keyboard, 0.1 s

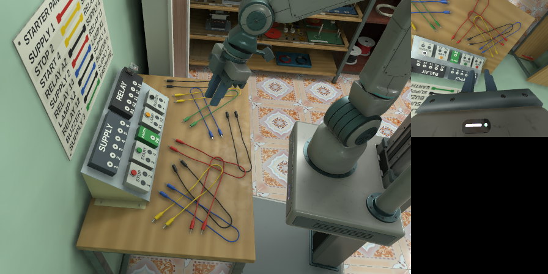R 48 543 580, -34 93 -14, 40 0 -92, 22. Base. Camera 1692, 4 77 64, 100 -6 0

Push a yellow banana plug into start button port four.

> a10 f13 s17 k1 q2 j2
